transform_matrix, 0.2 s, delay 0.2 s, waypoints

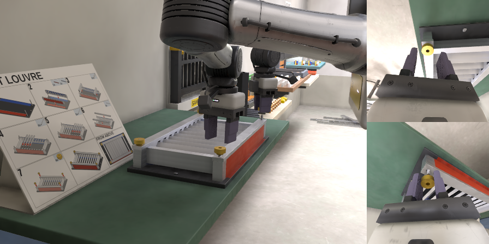R 335 -337 113, 0 0 -100, -57 82 0, 26. L 383 105 123, 1 0 -100, 94 -35 1, 44. Base. Camera 199 1008 365, 29 -93 -23, -95 -30 2
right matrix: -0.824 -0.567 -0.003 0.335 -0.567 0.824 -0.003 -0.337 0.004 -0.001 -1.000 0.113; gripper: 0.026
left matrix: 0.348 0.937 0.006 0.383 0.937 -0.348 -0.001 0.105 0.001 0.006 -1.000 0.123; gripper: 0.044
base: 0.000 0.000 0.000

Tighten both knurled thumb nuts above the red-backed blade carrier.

right matrix: -0.832 -0.554 0.003 0.334 -0.554 0.832 -0.003 -0.336 -0.001 -0.004 -1.000 0.109; gripper: 0.016
left matrix: 0.348 0.937 0.006 0.383 0.937 -0.348 -0.001 0.105 0.001 0.006 -1.000 0.118
base: 0.000 0.000 0.001
